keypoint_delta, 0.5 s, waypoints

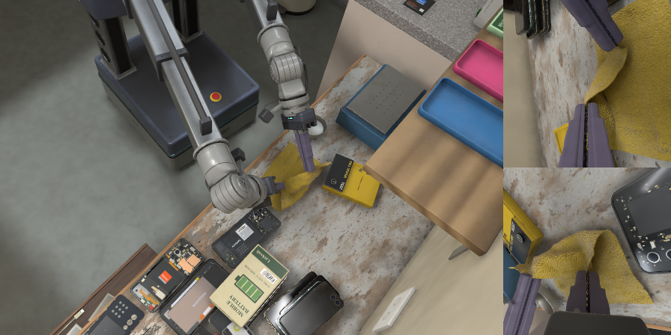R 134 942 447, 50 75 43, -82 57 -6, 1. L 207 917 492, 30 65 -70, -47 74 49, 2. Camera 1740, 7 88 47, 100 -7 0

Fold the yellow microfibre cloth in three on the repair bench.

R496495465514483510516494496 L493502491515500507513507513
